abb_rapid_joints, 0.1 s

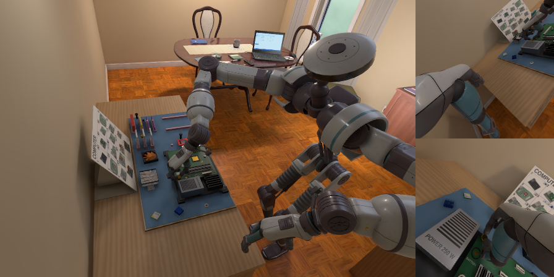R joints 119 43 -111 113 44 -57 79, 724 -92 54, 0 1 -100, 99 17 0, 2, tips 20 41 134, 27 73 136, 9 53 82. L joints 56 100 -29 129 86 -49 18, 557 415 237, -1 1 -100, -94 34 1, 119, tips 22 14 152, 30 -130 154, 6 -130 154. Torso joints 428. Base. Camera 918 674 949, -31 -72 -63, -94 33 9
T_ROB_R: MoveAbsJ [119.4,43.4,-111.4,113.3,44.2,-57.1,78.8], vmax, fine, tool0;
T_ROB_R: g_MoveTo 1.9;
T_ROB_R: Set_thumb [20.3,41.0,133.8];
T_ROB_R: Set_index [27.5,73.2,136.1];
T_ROB_R: Set_middle [8.9,53.5,82.1];
T_ROB_L: MoveAbsJ [55.9,100.1,-28.9,128.6,85.5,-48.6,18.1], vmax, fine, tool0;
T_ROB_L: g_MoveTo 119.0;
T_ROB_L: Set_thumb [21.5,13.7,151.9];
T_ROB_L: Set_index [29.9,-129.7,153.6];
T_ROB_L: Set_middle [5.8,-130.2,154.5];
Set_torso [428.0];
Set_base [0.0,0.0,0.0];

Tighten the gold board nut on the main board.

T_ROB_R: MoveAbsJ [117.5,41.7,-109.5,113.6,42.5,-66.2,89.3], vmax, fine, tool0;
T_ROB_R: g_MoveTo 0.6;
T_ROB_R: Set_thumb [27.5,66.7,119.4];
T_ROB_R: Set_index [32.0,48.7,120.3];
T_ROB_R: Set_middle [8.9,54.1,80.1];
T_ROB_L: MoveAbsJ [55.8,99.9,-28.8,128.6,85.5,-48.8,18.1], vmax, fine, tool0;
Set_base [-0.1,0.0,0.0];
